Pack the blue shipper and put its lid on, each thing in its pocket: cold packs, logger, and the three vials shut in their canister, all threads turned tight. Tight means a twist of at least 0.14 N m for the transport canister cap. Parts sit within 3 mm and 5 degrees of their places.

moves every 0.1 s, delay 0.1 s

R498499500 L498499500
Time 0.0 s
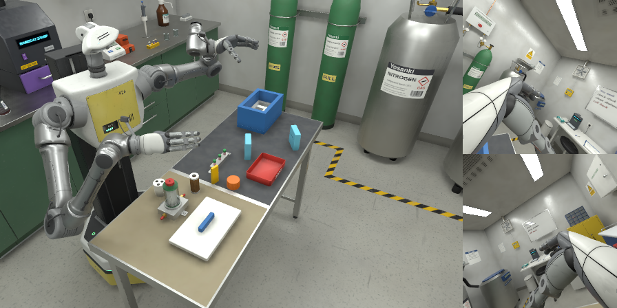C537 R464649468578525558563459434104t509490633i525612635m507613635r489613631e359713430 L518619590579526444438530427104t509510633i525388635m506387635r489387631e471666667

R498497500 L498497500
R499493500e500494500 L498492500e500493500
R499486500e500487501 L498486500e500487500
R498480500e499481501 L498479500e500480500
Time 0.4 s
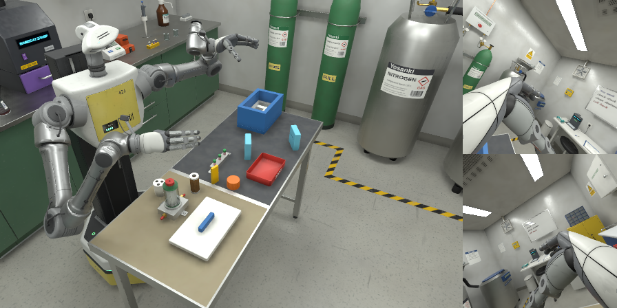C537 R465646468578525558563459434104t509490633i525612635m507613635r489613631e359711430 L518617589579526444438530427104t509510633i525388635m506387635r489387631e471664667

R498475500e501477499 L498475500e501475500
R498472500e503474498 L498471500e502472500
R499473500e503475498 L498472500e501473500
R498476500e501477499 L499475500e501476500
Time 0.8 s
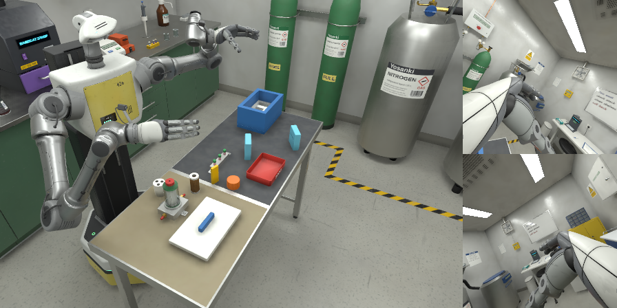C537 R464635468578525558563459434104t509490633i525612635m507613635r489613631e360700429 L518606590579526444438530427104t509510633i525388635m506387635r489387631e472653667

R498479500e500480500 L499479500e500480500
R498479500e500480500 L498479500e500480500
R499479500e500480501 L498480500e500480500
R499479500e499479501 L498479500e500479500
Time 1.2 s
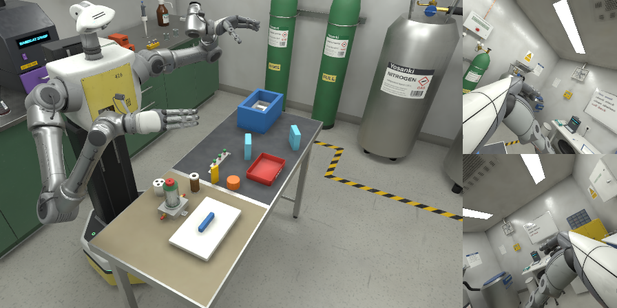C537 R464626468578525558563459434104t509490633i525612635m507613635r489613631e360692429 L518597590579526444438530427104t509510633i525388635m506387635r489387631e472644667

R498477500e500478501 L498477500e500478500
R498476500e500478500 L498476500e501477500
R498477500e500478500 L498476500e501477500
R498478500e500479500 L498477500e500478500
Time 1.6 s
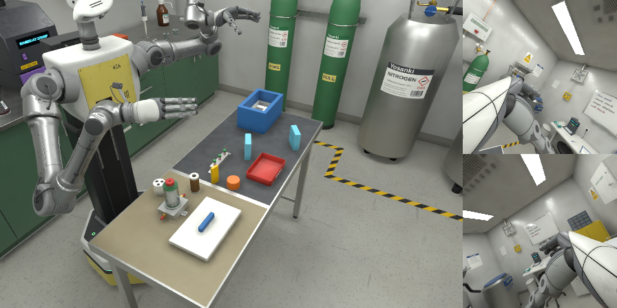C537 R464617468578525558563459434104t509490633i525612635m507613635r489613631e360682429 L518588590579526444438530427104t509510633i525388635m506387635r489387631e472635667

R498478500e500479500 L498478500e500478500
R498480500e499480501 L498480500e500480500
R499485500e496484503 L498484500e499485500
R499491500e497490503 L498490500e499491500
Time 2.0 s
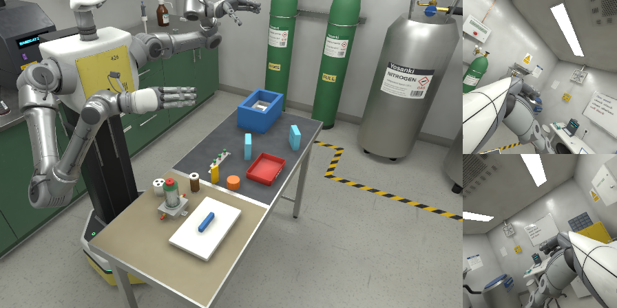C537 R464609468578525558563459434104t509490633i525612635m507613635r489613631e359674430 L518580590579526444438530427104t509510633i525388635m506387635r489387631e471627667

hold
hold
hold
hold
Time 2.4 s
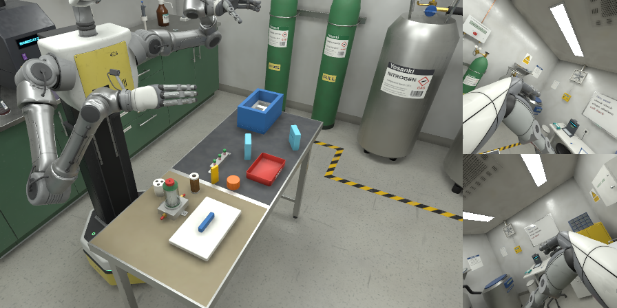C537 R465609468578525558563459434104t509490633i525612635m507613635r489613631e359673430 L518579590579526444438530427104t509510633i525388635m506387635r489387631e471627667

hold
B498503500
B493510500
B486521500
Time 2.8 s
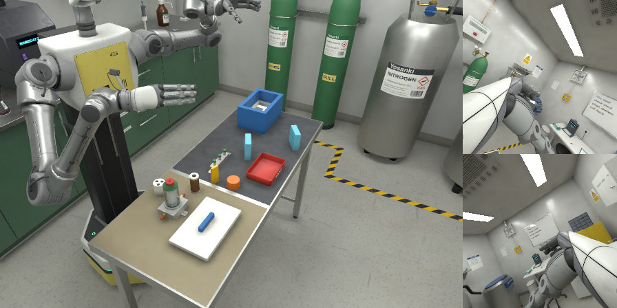C537 R465609469578525558563459434104t509490633i525612635m507613635r489613631e359673432 L518579590579526444438530427104t509510633i525388635m506387635r489387631e471627669

B479531500
B473541500
R500498505 B468548500
B465553500
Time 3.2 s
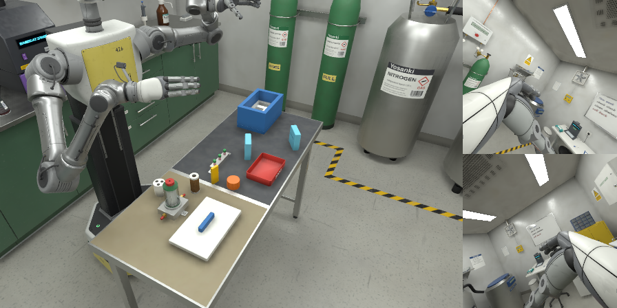C537 R466609489578525558563459434104t509490633i525612635m507613635r489613631e361673451 L520579610579526444438530427104t509510633i525388635m506387635r489387631e473627688

B464555500
L499499499 B464554500
B466551500
B469545500
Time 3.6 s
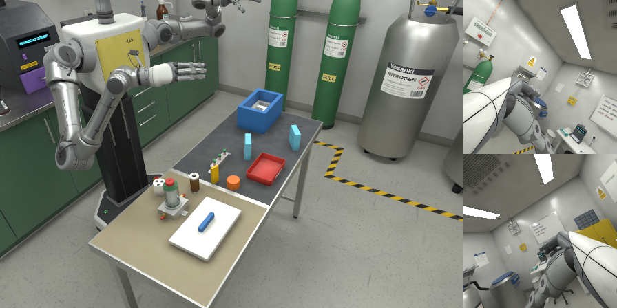C537 R469609516578525558563459434104t509490633i525612635m507613635r489613631e364673477 L523580638579526444438530427104t509510633i525388635m506387635r489387631e476626715

B475538500
B481529500
B488518500
hold
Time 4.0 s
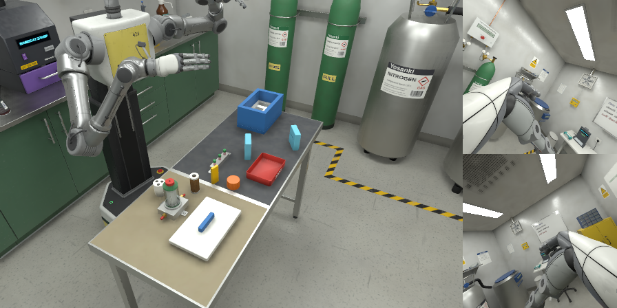C537 R471609531578525558563459434104t509490633i525612635m507613635r489613631e364673492 L525580653579526444438530427104t509510633i525388635m506387635r489387631e478625730

hold
hold
hold
hold
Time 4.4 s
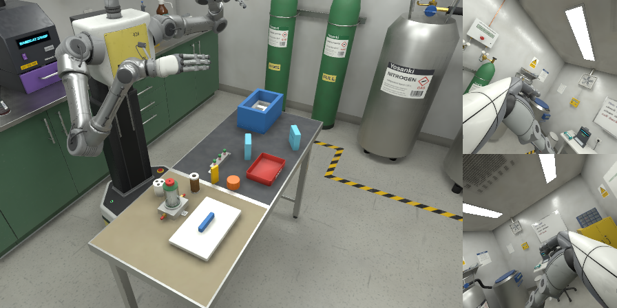C537 R470609530578525558563459434104t509490633i525612635m507613635r489613631e365673493 L524579651579526444438530428104t509510633i525388635m506387635r489387631e477626730

hold
hold
hold
hold
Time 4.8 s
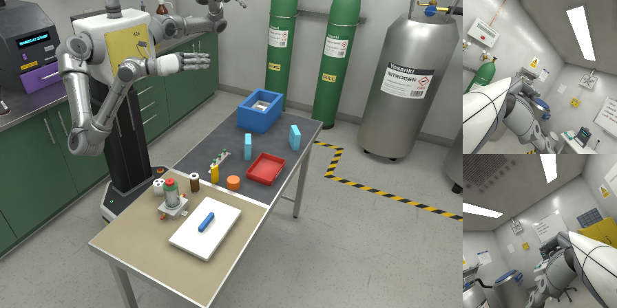C537 R471609531578525558563459434104t509490633i525612635m507613635r489613631e365673493 L524579652579526444438530427104t509510633i525388635m506387635r489387631e477626730

R498499500 L498499499
L500501498500501501500
L502504494500502502500e503501498
L503507488500503502500e506502494
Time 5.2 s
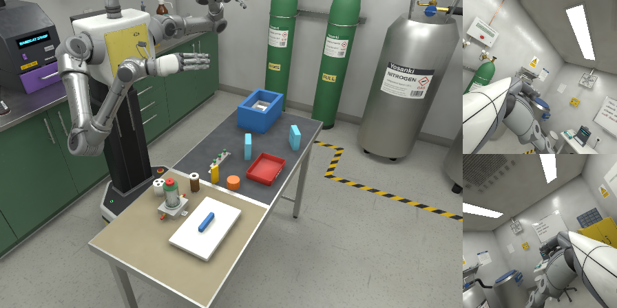C537 R470609531578525558563459434104t509490633i525612635m507613635r489613631e365673493 L525580651577527443437529428104t509510633i525388635m506387635r489387631e478627730

L505510482500504503500e509503491
L507512477501506504500e510504490
L507515473501507505500e512504488
L507519469501508506500e513504486
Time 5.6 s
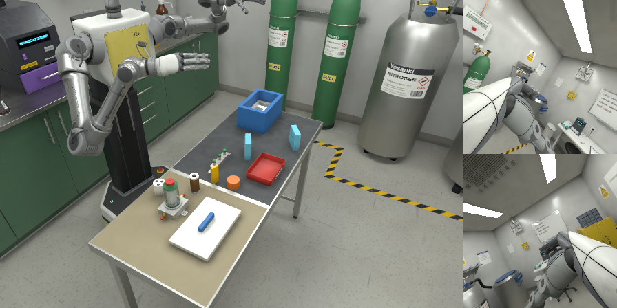C537 R471609531578525558563459434104t509490633i525612635m507613635r489613631e365673493 L528586642571531437430526433104t509510633i525388635m506387635r489387631e482628726

L507522464501509507500e515504483
L506524459502510507500e517505481
L504526454503511507500e519504478
L502529450503512508500
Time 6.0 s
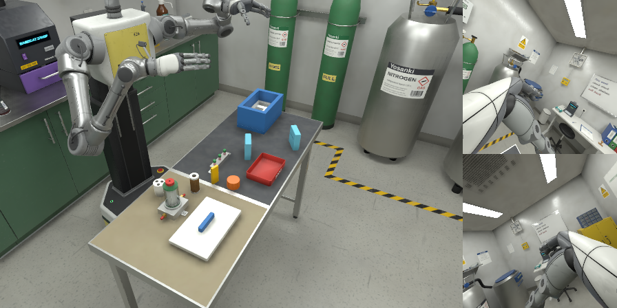C537 R471609531578525558563459434104t509490633i525612635m507613635r489613631e365673493 L531597625559540430420520444104t509510633i525388635m506387635r489387631e489629718

L499531448504513508500
L496533447504513508500e518499474
L493535446505513508500e519498472
L489536445506514508500e518494471
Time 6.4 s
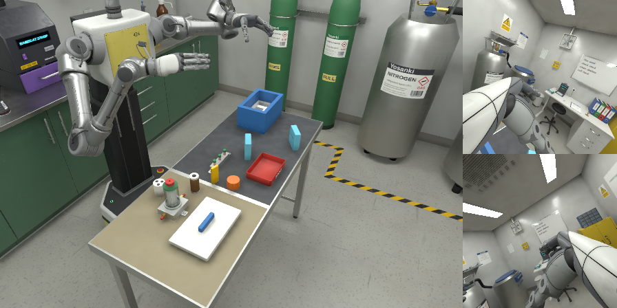C537 R471609531578525558563459434104t509490633i525612635m507613635r489613631e365673493 L531611602541550424409513460104t509510633i525388635m506387635r489387631e497628707

L486538447507514508500e517493470
L484539450507513507500e516491471
L482540454508512507500e516490471
L481540459509511506500e515487472
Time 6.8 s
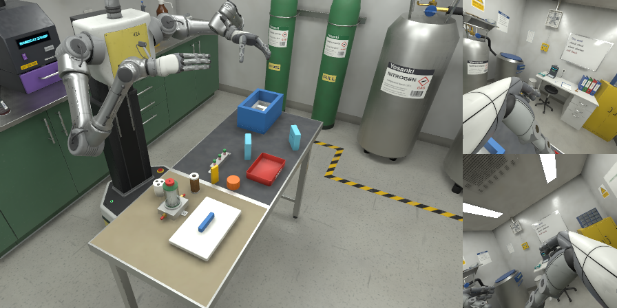C537 R471609531578525558562459434104t509490633i525612635m507613635r489613631e365673493 L525628581522561424403507478104t509510633i525388635m506387635r489387631e504625695

L481540465510510505500e513486472
L482539470510509505500e512485474
L483538475510508504500e511484476
L485537480510508503500e508483475
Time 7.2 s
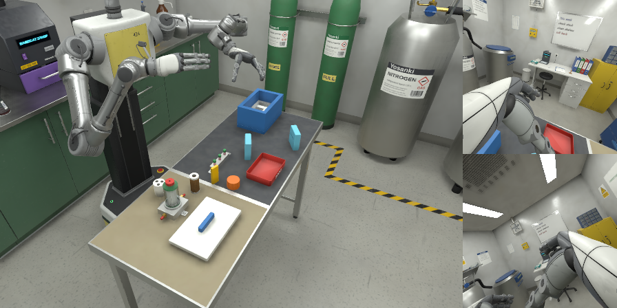C537 R470609531578525558563459434104t509490633i525612635m507613635r489613631e365674493 L517646568508572431400502491104t509510633i525388635m506387635r489387631e509619684

L488534486509506502500e507482479
L490531491509505502500e506483481
L492528495509504501500e505486482
L494524498508504501500e504486484
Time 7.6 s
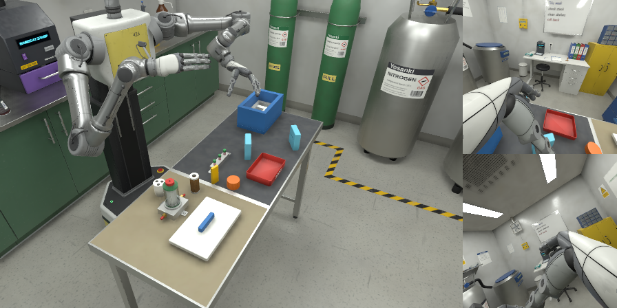C537 R470609531578525558563459434104t509490633i525612635m507613635r489613631e365673493 L513660564501580441400500498104t509510633i525388635m506387635r489387631e511612676

L496521500507503500500e503488485
L498517501506502500500e502489488
L499513502505501500500e502492489
Re500500500 L499510502504501500500e501493492
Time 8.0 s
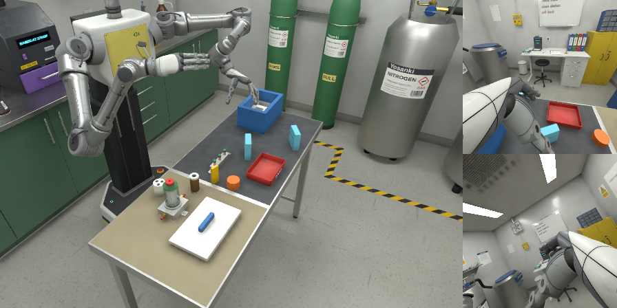C537 R470609531578525558563459434104t509490633i525612635m507613635r489613631e365673493 L513668564499585448400500502104t509510633i525388635m506387635r489387631e512607672

L499507502503501500500e501496493
Re502502499 Le500498496
hold
hold
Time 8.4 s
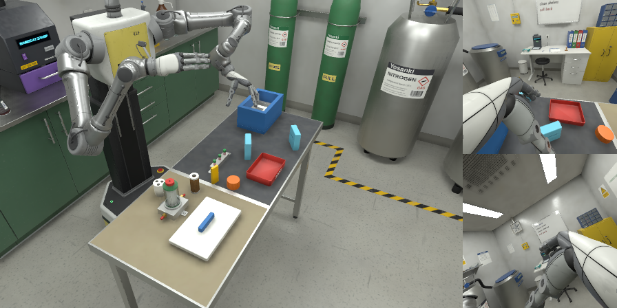C537 R470609531578525558563459434104t509490633i525612635m507613635r489613631e365674493 L513670565498587450400500503104t509510633i525388635m506387635r489387631e512605671

hold
L499499501
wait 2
L498499501
hold
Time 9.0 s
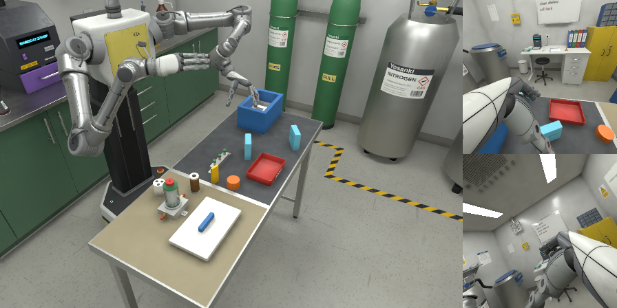C537 R470609531578525558563459434104t509490633i525612635m507613635r489613631e365673493 L513670565498587450400500502104t509510633i525388635m506387635r489387631e512605671

L498498501
hold
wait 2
Li499500500m500504500
Li497500500m499525496r499517501
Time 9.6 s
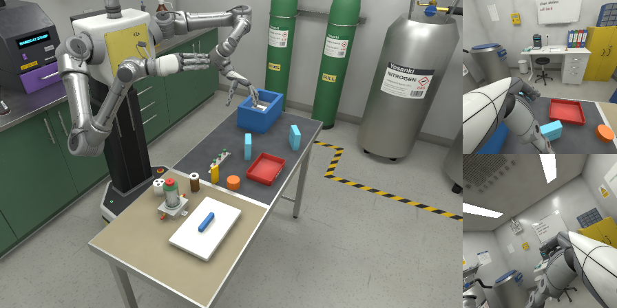C537 R470609531578525558563459434104t509490633i525612635m507613635r489613631e365673493 L512670565499587450400500502104t509510633i525388635m506388635r489387631e512605671

Li494500500m499554477r499546491
Li493500500m500556458r500565460
Lm501534455r501548443
Lm501512473r502520454
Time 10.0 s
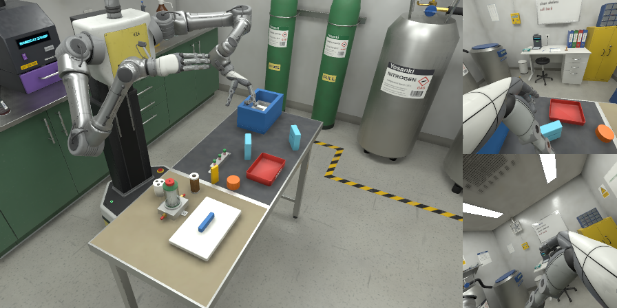C537 R470609531578525558563459434104t509490633i525612635m507613635r489613631e365673493 L512670565499587450400500502076t509510633i518388634m505447602r488448606e512605671

Lm501503490
Lm500501494r500500494
L499500500t500497501i499501501r500500498
L506505494t501494501i499505501
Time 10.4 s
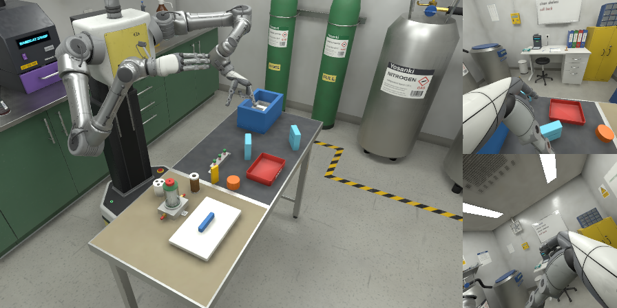C537 R470609531578525558563459434104t509490633i525612635m507613635r489613631e365673493 L512670565499587450400500502073t509510633i517389635m507453582r489457572e512605671

L514513486t502491501i500508501
L518530481t502490500i500509500
L517546481t501491500i500510500
L511555487t502491500i500510500
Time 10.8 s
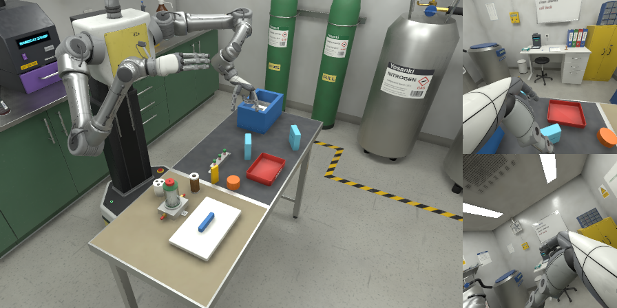C537 R470609531578525558563459434104t509490633i525612635m507613635r489613631e365673493 L518679559498587450400499503056t510499634i516400636m506453581r489457572e513613665

L506555493t502491500i500510500
L501545498t502490500i500511500
L499532501t502491500i500504500
L498517501t500498500i500504500
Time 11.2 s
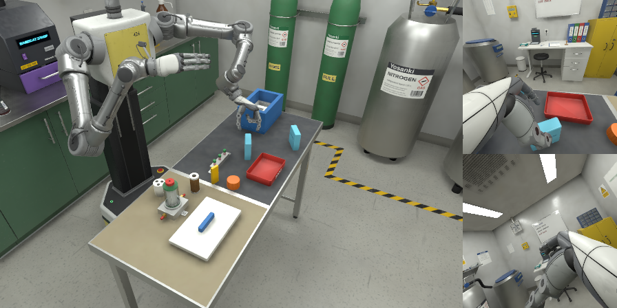C537 R470609531578525558563459434104t509490633i525612635m507613635r489613631e365673493 L521699556498587450400499503038t512487634i516413636m506453581r489457572e513625661

Lt500498500i500503500
L499500500t500499500
hold
Lt500498500i500501500
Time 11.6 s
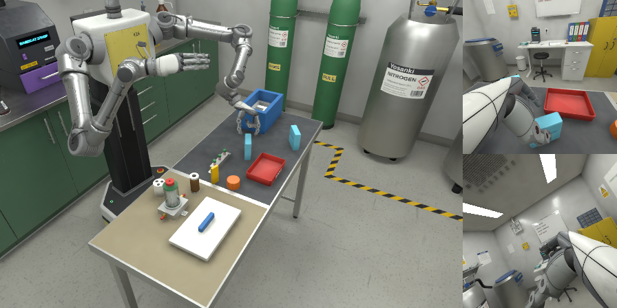C537 R470609531578525558563459434104t509490633i525612635m507613635r489613631e365673493 L521702556498587450400500502033t513484634i516416636m506453581r489457572e513626661

L500504500t501497500i500505500
L500510500i500506500
L500514500t501496500i500506500
L499514500t501496500i500506500
L499512501t501496500i500506500e499506494
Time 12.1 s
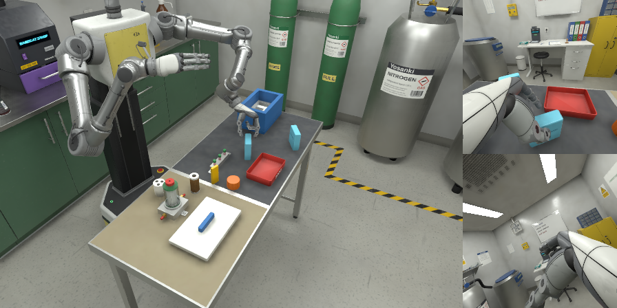C537 R470609531578525558563459434104t509490633i525612635m507613635r489613631e365673493 L522707556498587450400500502026t514480634i517422636m506453581r489457572e512629660

L498508501t501496500i500506500
L499504500t501496500i500507500
Lt501496500i500507500
Lt501496500i500507499
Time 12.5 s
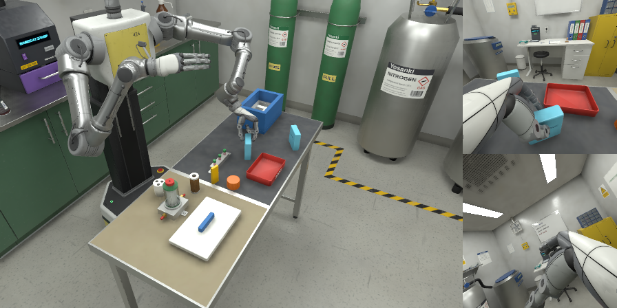C537 R470609531578525558563459434104t509490633i525612635m507613635r489613631e365673493 L522710556498587450400500502018t514475634i517429636m506453581r489457572e512630659

Lt501495500i500501499
Lt501493499i501509498m500500499r500500499
Lt501485496i502517495m500500496r500500497
L499498501t502478493i504526490r500500497
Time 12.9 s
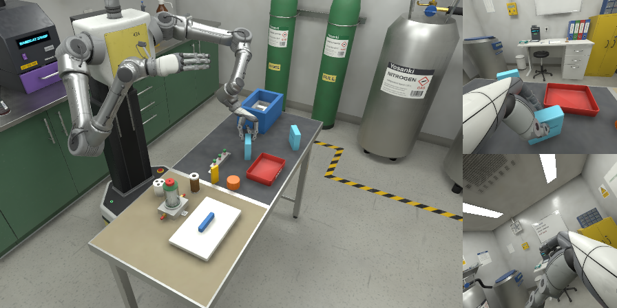C537 R470609531578525558563459434104t509490633i525612635m507613635r489613631e365673493 L522710556498587450400500502015t515473634i517431636m507453580r489457571e512630659

L499487501500499499500t502477493i504524491m500500497r500500497
L499473502500497499500t502476493i504524491m500500497r500500497
L499457506500494500500t502476493m500500497r500500497
L500447513500490501500t502476493m500500497r500500497
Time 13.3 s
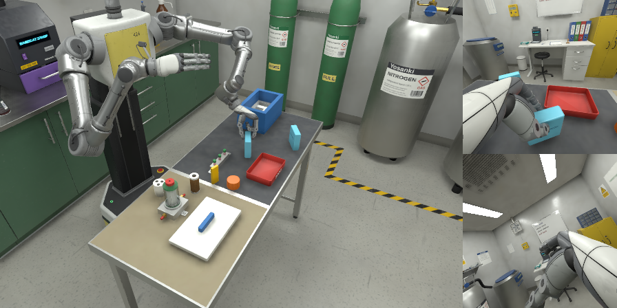C537 R471609531578525558563459434104t509490633i525612635m507613635r489613631e365673493 L522704556501587450400500499014t515473634i516433636m507452575r489457567e513625661

L502443522500486500500t502476493m500500497r500499497
L503447531500483500500t502476493m500500497r500499497
L505454541500481500500t502476493m500500497r500499497
L506460548501479501500t502476493m500500497
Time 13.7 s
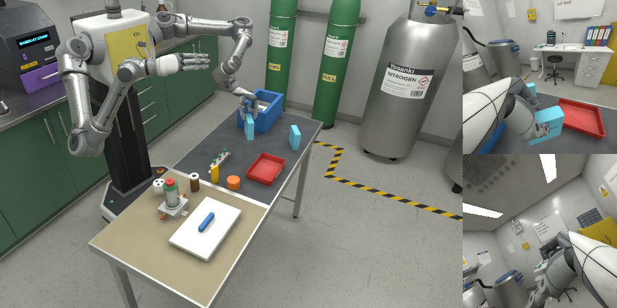C537 R470609531578525558563459434104t509490633i525612635m507613635r489613631e365673493 L523682567511586451402500479014t515473634i516433636m507452572r489456563e513614668

L507467553501478501500t502476493m500500497r500499498
L508473556500478500500t502476493m500499497
L509481558500477500500t502476493r500499499
L509486560501476500500t501476493r500499499
